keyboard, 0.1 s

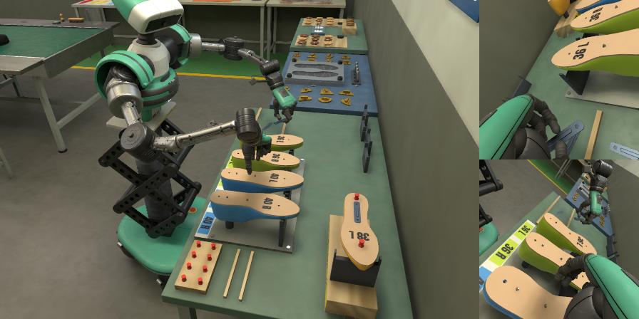R 23 626 902, 2 100 0, 27 -1 96, 58, tips 15 10 124, 24 83 125, 6 83 125, -10 40 66, -21 39 60. L 155 693 1289, 0 100 1, -58 -1 82, 4, tips 18 -33 107, 18 -59 108, 6 -45 63, -10 -42 56, -22 -42 51. Base. Camera 802, -2 56 83, 100 3 0

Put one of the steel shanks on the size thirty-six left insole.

L> a8 r5 s13 e5 x4
